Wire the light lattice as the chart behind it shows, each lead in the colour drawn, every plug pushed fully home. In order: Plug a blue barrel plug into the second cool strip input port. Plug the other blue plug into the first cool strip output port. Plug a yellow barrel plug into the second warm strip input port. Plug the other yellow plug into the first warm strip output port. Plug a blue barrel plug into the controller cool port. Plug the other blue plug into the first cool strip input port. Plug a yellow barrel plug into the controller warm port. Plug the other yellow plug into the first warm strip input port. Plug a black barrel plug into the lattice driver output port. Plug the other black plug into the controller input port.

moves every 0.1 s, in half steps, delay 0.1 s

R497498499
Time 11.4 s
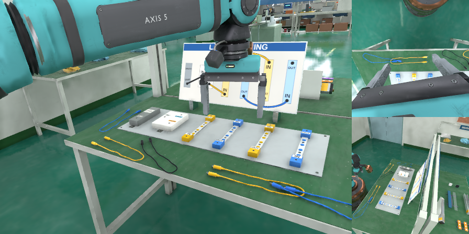C523 R526560385500600500406500535110

E510494
E533480
E559465
E572457
E563462
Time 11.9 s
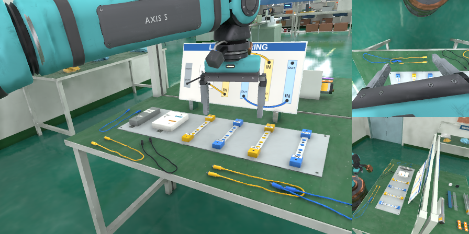C523 R526560385500600500406500535110

hold
hold
hold
hold
hold
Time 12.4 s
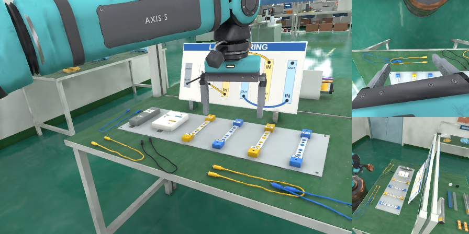C523 R526560385500600500406500535110

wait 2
E497508
E487530
E473563
E458597
E447624
E441639
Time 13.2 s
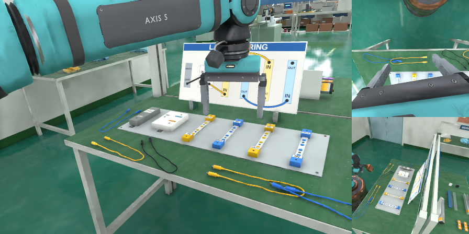C523 R526560385500600500406500535110

E442638
E449621
E461591
hold
hold
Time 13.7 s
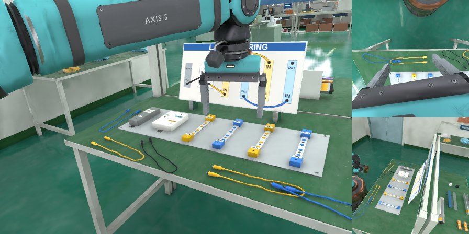C523 R526560385500600500406500535110

hold
hold
hold
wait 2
R512496504506494498497
R530496512509488496490
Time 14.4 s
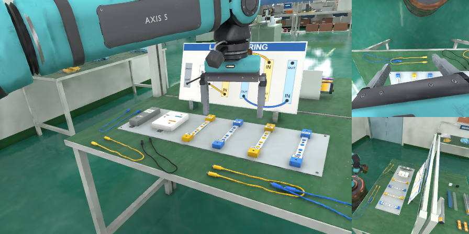C523 R526560385500600500406500535110

R557496522517478494500
R576498531523470494493
R587502536527466494500
R591506538530464494493
R585520537530464496500
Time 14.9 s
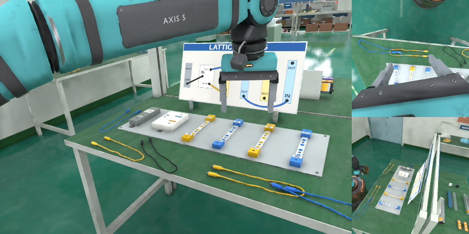C523 R537560389502599512402499520093

R578534534532464497494
R565554529532464499500
R555568525532464498493
R540580520530464500500
R531586518530464502493
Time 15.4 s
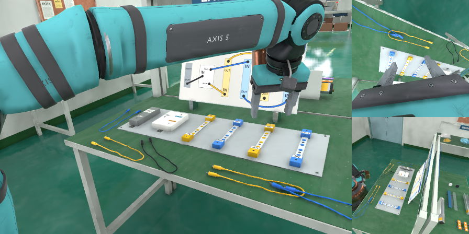C523 R553568396497594533400499495073

R521590514530464505500
R516590513531464507493
R512590511529464508500
R510590511528464510494
R510590509528464511500
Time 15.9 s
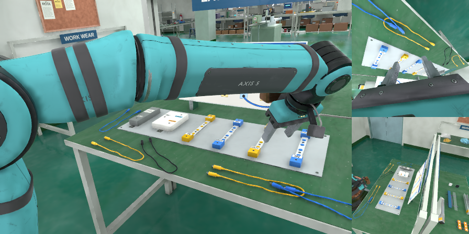C523 R559588400482584551406500467053

R508592507527464513493
R508590506527464514500
R508588506526464515495
R506582506523466516500
R507572504519470515500
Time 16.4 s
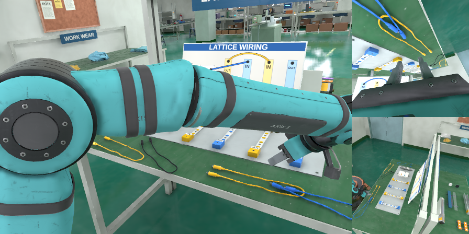C523 R561605402463573558416500446041

R505558503513478512500
R504546501509486507500
R502528501505492504500
hold
hold
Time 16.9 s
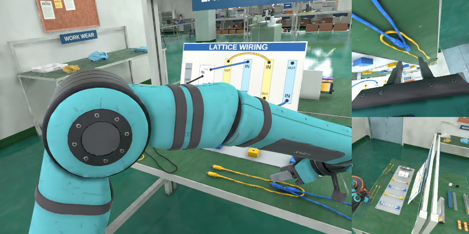C523 R562618403449563558425500434041

hold
R499498499
hold
hold
hold
R497494497
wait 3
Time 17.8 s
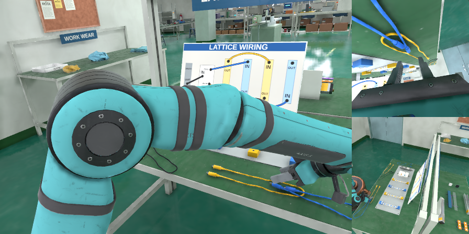C523 R562618403448563558426500433041

hold
R497506500499500499476
R497516500497500497500
R497528500
R499532499
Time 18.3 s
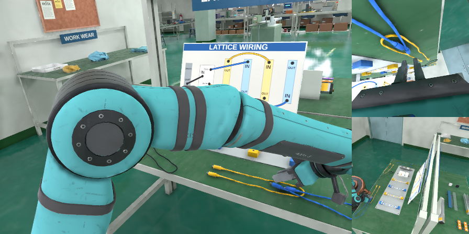C523 R562620403449564557426500433017

R499530499
R499524499
R499516499
R499510499
hold
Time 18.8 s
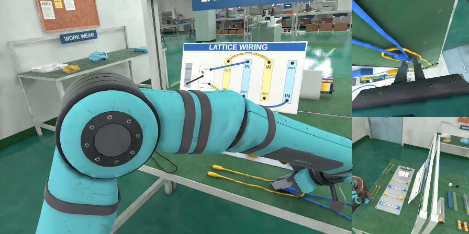C523 R562626403449564557426500433017

hold
R497498500
R497498500499502499483
hold
hold
hold
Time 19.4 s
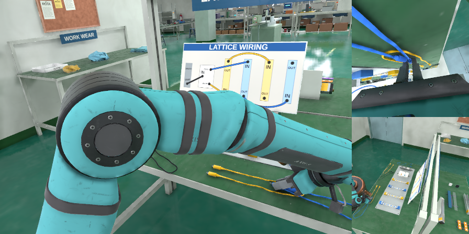C523 R562626403449565557425500434011

hold
hold
R502486504498496496500
R505476507494492492500
R508470509485484484500
R509472508478478477500
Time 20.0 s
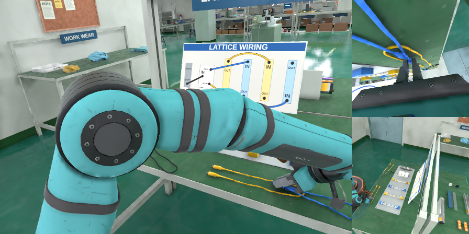C523 R563625403450567554427500432011

R509472508474474472500
R510474507473472470500
R511474509473472468500
R513476510474472467500
R515476509476474466500
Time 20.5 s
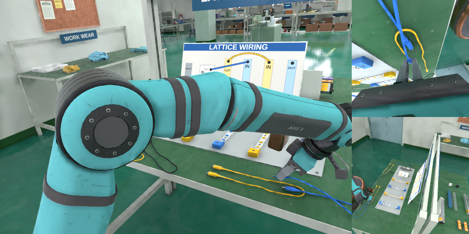C523 R565620405457584532440500420011

R515476511477474465500
R518476512481472464500
R518478515482472462500
R519480517484472463500
R520480517483472462500
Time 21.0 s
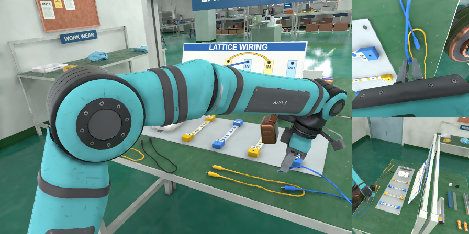C523 R569616408475596512457500410011

R520480520484472461500
R521482520486472460500
R523484522490472459500
R524486524491474459500
R523490525493474458500
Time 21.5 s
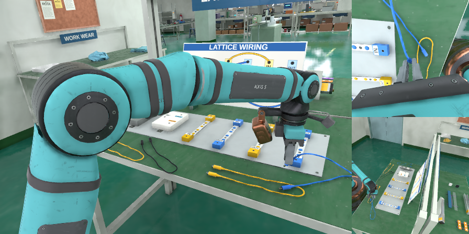C523 R574613412501600500476500403011

R524492525492474459500
R524492528494472458500
R525492530495472458500
R524494533499472458500
R524496532501472458500
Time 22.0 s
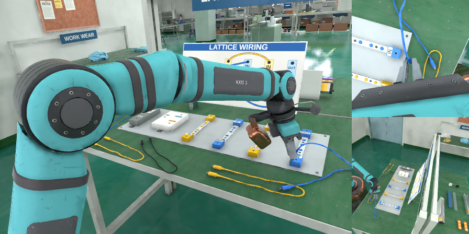C523 R579612418530595498494500400011

R523498531502472458500
R522498530502472460500
R519498529504474462500
R516500525505478468500
R513506522505484476500
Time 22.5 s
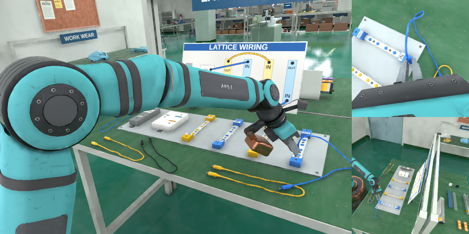C523 R584612424555583507514500401011

R509512520504488484500
R506512513502494490500
hold
hold
hold
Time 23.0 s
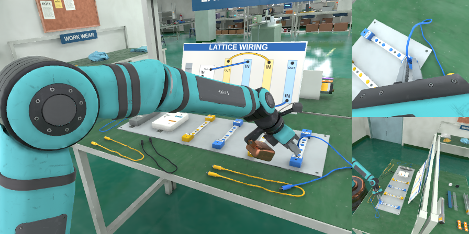C523 R586614428562578512520500402011

hold
hold
R498500500
R498506500500500498500
R498510500
R498512500
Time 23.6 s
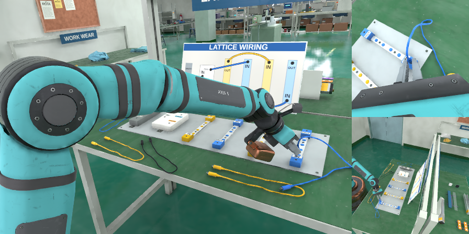C523 R586615428562577513520500402011

R496510497
R496510497
R496512499
R498514500
R498518500500500502500
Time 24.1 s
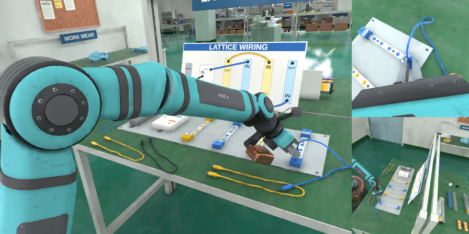C523 R586618427562577513520500402011

R500526500499500504500
R500532500498500508500
R500536498
R500536498
hold
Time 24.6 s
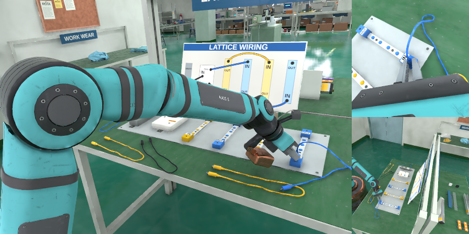C523 R586620428562577513520500402011

R498528498498500508500
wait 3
R498510498497500504500
R498496498498500502500
R498494498
R498492498500500500500
hold
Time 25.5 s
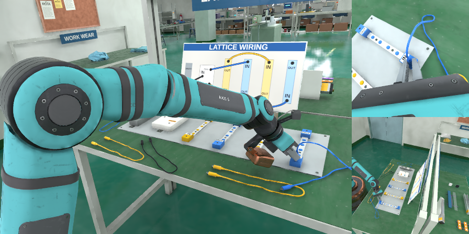C523 R586620428562577513520500402011

hold
hold
R498492500500500498515
hold
R496496499
hold
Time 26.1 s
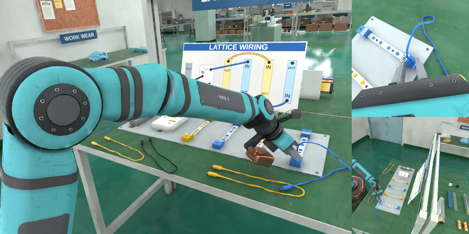C523 R586619428562577513520500402026

R495496497
R483480494
R467466491499502504500
R458458487497508516500
R456460485496514530503
